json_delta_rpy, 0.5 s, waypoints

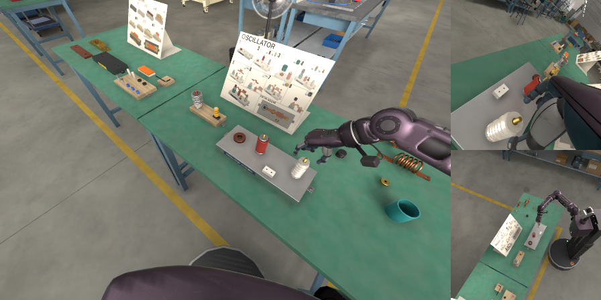R 444 -176 979, -2 1 -100, 33 94 0, 36, tips 10 6 104, 15 72 106, 5 37 55, -8 34 50, -18 34 45. Base. Head 11 54. Camera 123 11 1398, 58 11 -81, 19 -98 0

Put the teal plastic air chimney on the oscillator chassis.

{"arm": {"position": {"x": 3.3, "y": -0.8, "z": 40.9}, "rotation": {"roll": 8.9, "pitch": 24.6, "yaw": -18.9}, "thumb": {"thumb_x": 3.0, "thumb_y": -0.5, "thumb_z": 0.3}, "index": {"index_x": -1.8, "index_y": 0.1, "index_z": 0.0}, "middle": {"middle_x": 0.0, "middle_y": -0.8, "middle_z": 7.1}, "ring": {"ring_x": 0.0, "ring_y": -0.6, "ring_z": 6.1}, "little": {"little_x": 0.0, "little_y": -1.0, "little_z": 4.0}}, "base": {"forward": -0.1, "left": 0.1, "turn_left": 0.0}}
